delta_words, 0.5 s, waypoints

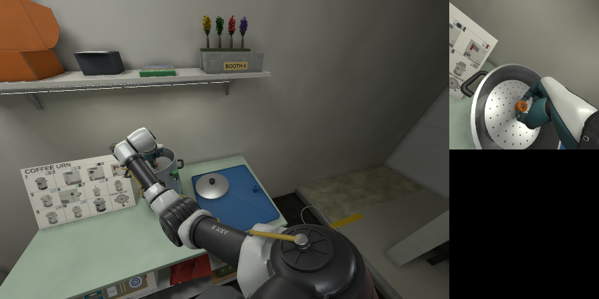R -331 475 546, 0 100 1, -30 -1 95, 11, tips 16 28 124, 15 63 125, 7 45 63, -10 43 56, -22 42 51. Base. Head -46 35. Camera 747, 1 58 82, 100 -1 0

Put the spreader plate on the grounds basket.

R down 5 close 11t502516495i503484494m500500500r500500500l501499500 B500500500 E501500
